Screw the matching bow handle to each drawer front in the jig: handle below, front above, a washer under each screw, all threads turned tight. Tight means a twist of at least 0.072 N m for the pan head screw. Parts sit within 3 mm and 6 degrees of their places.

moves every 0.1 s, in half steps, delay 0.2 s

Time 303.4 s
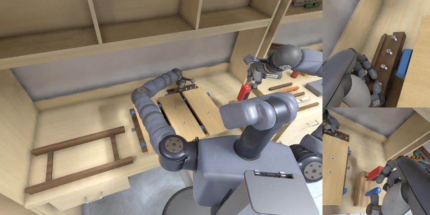C546 R596623399500600500509500600010t518529606i518565608m506543574r490540566l478539559e672590359 L539711492500600500458500409001t517465606i519443608m506456574r490460566l479461559e478650409

Lt500501500i500501500
Lt500499499i500502498m500500499r500500499l500500499
Lm500500497r500500497l500500498
Lt500497499i500503499l500500497
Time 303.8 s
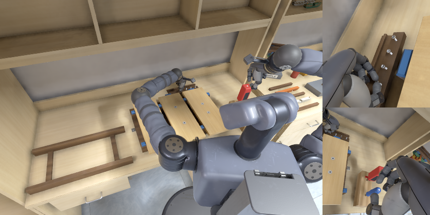C546 R596623399500600500509500600010t518529606i518565608m506543574r490540566l478539559e672590359 L539710492500600500458500409000t517465607i519445609m506456574r490460566l479461559e478650409

Lm500500497r500500497
Lm500500497r500499498l501499498
Lr500499498
L500500500
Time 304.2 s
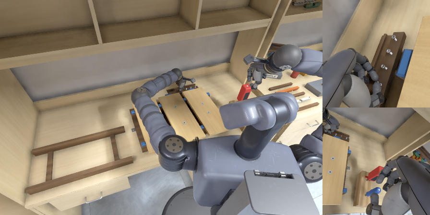C546 R596623399500600500509500600010t518529606i518565608m506543574r490540566l478539559e672590359 L539710492500600500458500409000t517465607i519446608m506456570r490460563l478461556e478650409

L500490500
L501480498
L500468500
L500462500
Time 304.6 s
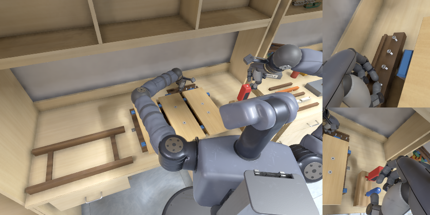C546 R596623399500600500509500600010t518529606i518565608m506543574r490540566l478539559e672590359 L539709492500600500458500409000t517465607i519446609m506456569r490459561l479460555e478650409

L498448493499502502500e493472496
L495434482499508502500e484464491
L490422462500518500500e464462479
L484424439500526500500
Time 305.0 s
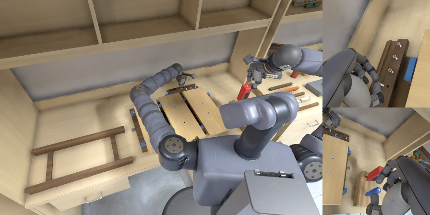C546 R596623399500600500509500600010t518529606i518565608m506543574r490540566l478539559e672590359 L539700491499600500457500410000t517465607i519446609m506456569r490459561l479460555e477646408

L478436419500534500500
L472458402498542499500
L471478394498548499500
L471492392498548499500e432506441
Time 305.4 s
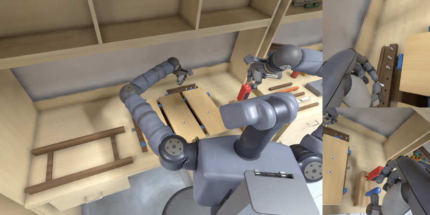C546 R596623399500600500509500600010t518529606i518565608m506543574r490540566l478539559e672590359 L535686477499600501439500420000t517465607i519446609m506456569r490459561l479460555e467640402

L470500389498548499500
L471500392498548499500
L473502400498546499500
L477508414498538499500
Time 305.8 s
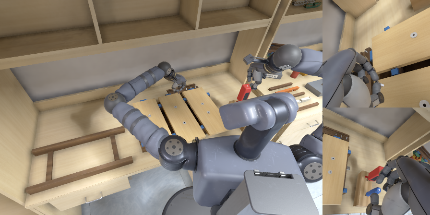C546 R596623399500600500509500600010t518529606i518565608m506543574r490540566l478539559e672591359 L529684454500600501416500446000t517465607i519446609m506456569r490459561l479460555e452642389

L485524444498524499500
L493540473498512501500
L498540491
L501532498498502499500
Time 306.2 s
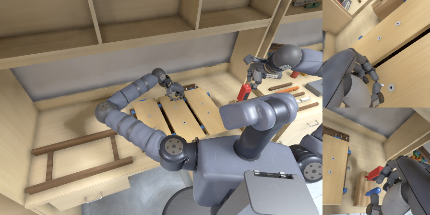C546 R596623399500600500509500600010t518529606i518565608m506543574r490540566l478539559e672591359 L525687439500600501406500466000t517465607i519446609m506456569r490459561l479460555e444645379

L500516500
L500506500
Le499492498
hold
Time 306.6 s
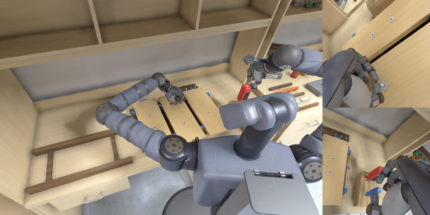C546 R596623399500600500509500600010t518529606i518565608m506543574r490540566l478539559e672591359 L525692438500600500405500468000t517465607i519446609m506456569r490459561l479460555e444647379

hold
L501500502
hold
L501500502
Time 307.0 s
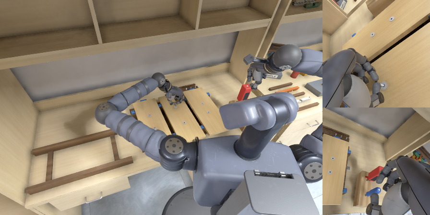C546 R596623399500600500509500600010t518529606i518565608m506543574r490540566l478539559e672591359 L525692438500600500405500468000t517465607i519446609m506456569r490459561l479460555e444646379

L502502501502500501500
L500504500
L500506500
L500504500
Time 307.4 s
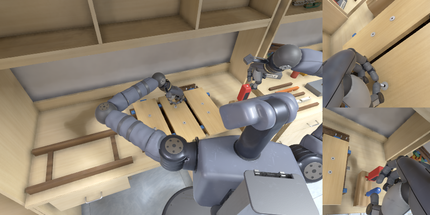C546 R596623399500600500509500600010t518529606i518565608m506543574r490540566l478539559e672591359 L525693439500600500405500468000t517465607i519446609m506456569r490459561l479460555e444647379

hold
hold
L500506500
L500514500
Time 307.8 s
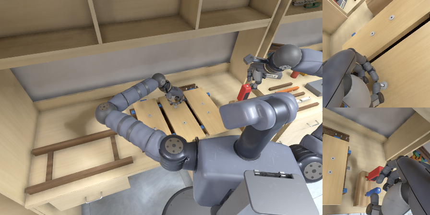C546 R596623399500600500509500600010t518529606i518565608m506543574r490540566l478539559e672591359 L525693439500600501405500468000t517465607i519446609m506456569r490459561l479460555e444647379

L500518500
L500518500t501498499
L501512498t500499500i500501500
Lt500501500i500499500
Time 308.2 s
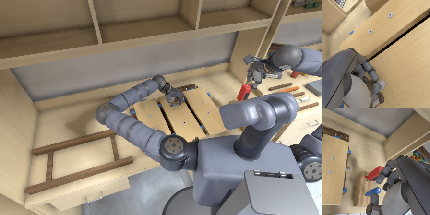C546 R596623399500600500509500600010t518529606i518565608m506543574r490540566l478539559e672591359 L525696439500600500405500468000t517465607i519446609m506456569r490459561l479460555e444647379

Lt500502500i500497500
Lt500504500i500496500
Lt500506500i499491500m500500502r500500502l500500502
Lt500503500i499493499
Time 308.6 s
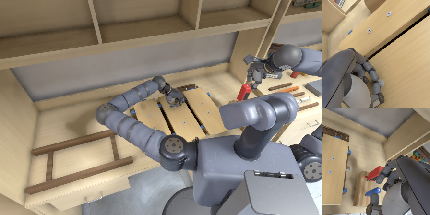C546 R596623399500600500509500600010t518529606i518565608m506543574r490540566l478539559e672591359 L525697439500600501405500468001t517466607i519444609m506456568r490459561l479460555e444648379

Lm500500502r500500502
Lm500500502r500500502l500500502
Lm500500502r500500502
Lm500500502
Lm500500502r500501501l500501501
Lm500500502
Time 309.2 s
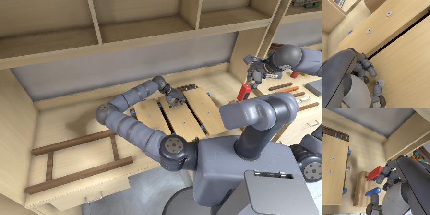C546 R596623399500600500509500600010t518529606i518565608m506543574r490540566l478539559e672591359 L525697439500600501405500468008t517470607i518436608m506457572r490459565l479460559e444648379

L500496500
L500482500
L501468504t501501500i500499500
L504460528501492502500
L510464557503484505500t500501500
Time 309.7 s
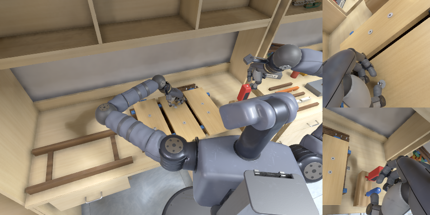C546 R596623399500600500509500600010t518529606i518565608m506543574r490540566l478539559e672591359 L525695439500600501405500468008t517470607i518436608m506457574r490460566l478461559e444648379

L520480587505474506500
L527498608505468506500e553482561
L534508614505462504500
L535512614506460502500
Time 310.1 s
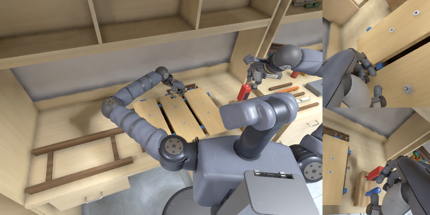C546 R596623399500600500509500600010t518529606i518565608m506543574r490540566l478539559e672591359 L528689453497600502411498455010t517471607i518435608m506457574r490460566l478461559e449645386

L541522610504456499500
L546530607503454497500
L551540598502452494500e584506554
L550548585500452494500e585508545
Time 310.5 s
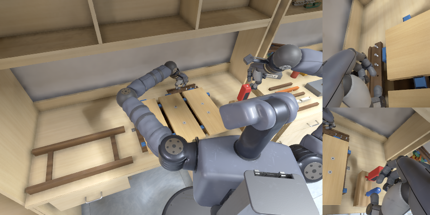C546 R596623399500600500509500600010t518529606i518565608m506543574r490540566l478539559e672590359 L537693480495600503431499427010t517471607i518435608m506457574r490460566l478461559e468644403

L542546564498458493500
L531538544497468495500
L516522523
L504508507502494499500
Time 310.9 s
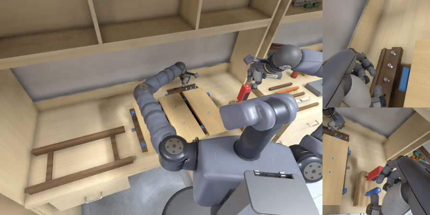C546 R596623399500600500509500600010t518529606i518565608m506543574r490540566l478539559e672591359 L546701493499600500453499411010t517471607i518435608m506457574r490460566l478461559e481646410

hold
hold
L502514499
L504526499499500502500
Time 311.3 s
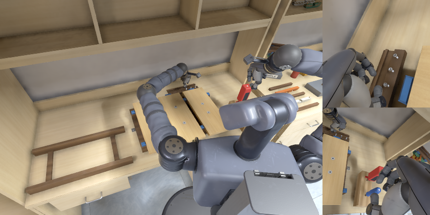C546 R596623399500600500509500600010t518529606i518565608m506543574r490540566l478539559e672591359 L547703495500600500458500409010t517471607i518435608m506457574r490460566l478461559e485647411

L504530499
L502522501500498500500
L500518500
L501516498
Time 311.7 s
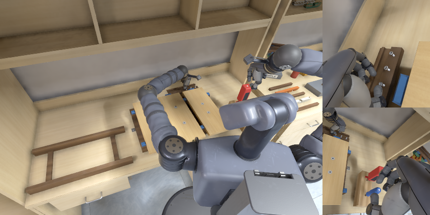C546 R596623399500600500509500600010t518529606i518565608m506543574r490540566l478539559e672591359 L547708495499600500458500409010t517471607i518435608m506457574r490460566l478461559e486649412

L500510500
hold
hold
Lt500496500i500504500
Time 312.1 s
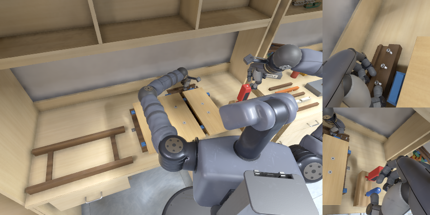C546 R596623399500600500509500600010t518529606i518565608m506543574r490540566l478539559e672591359 L547711495500600500459500409010t517471607i518435608m506457574r490460566l478461559e486651412

Lt500495500i500505500
Li500505500
Li501505500
Lt500499500i501505500
Lt500499500i501505500
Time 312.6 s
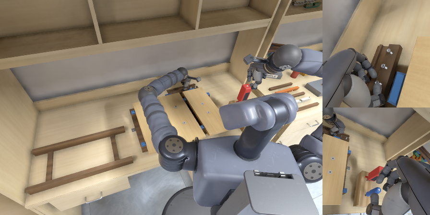C546 R596623399500600500509500600010t518529606i518565608m506543574r490540566l478539559e672591359 L547711495500600500459500409003t517466607i518440608m506457574r490460566l478461559e486651412

Lt500498500i500505500
Lt500497500i500505500
Lt500501499i500501499
Lt501499498i501502498m500500499r500499499l501500499
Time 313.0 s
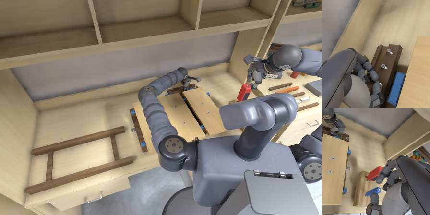C546 R596623399500600500509500600010t518529606i518565608m506543574r490540566l478539559e672591359 L547710495500600500459500409000t517465607i519445609m506457574r490460566l478461559e486651412

Lm500500497r500500498l501500498
Lt500497499i500503499r500500497l501500497
Lm500500497r500500497
Lm500500497l500499498
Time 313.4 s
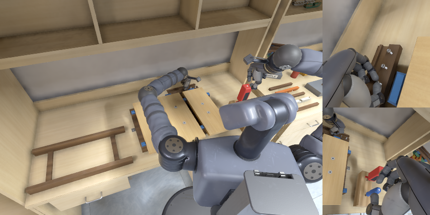C546 R596623399500600500509500600010t518529606i518565608m506543574r490540566l478539559e672591359 L547710495500600500459500409000t518465606i519446608m506457572r490460564l479461557e486651412

Lr500499498
L500500500
L500490500
L501478498
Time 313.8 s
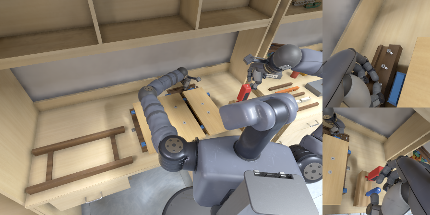C546 R596623399500600500509500600010t518529606i518565608m506543574r490540566l478539559e672591359 L547710495500600500459500409000t517465607i519446608m506457569r490459561l479460556e486651412

L500466500
L499460498e496478499
L498446487500504500500e485466494
L496432472500508500500
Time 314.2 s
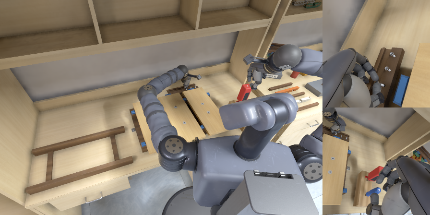C546 R596623399500600500509500600010t518529606i518565608m506543574r490540566l478539559e672591359 L547705495500600500459500409000t517465607i519446608m506457569r490459561l479460555e486649412

L491426443498516499500
L488430419498522499500
L485446402500526500500
L486462392500530500500e424484453
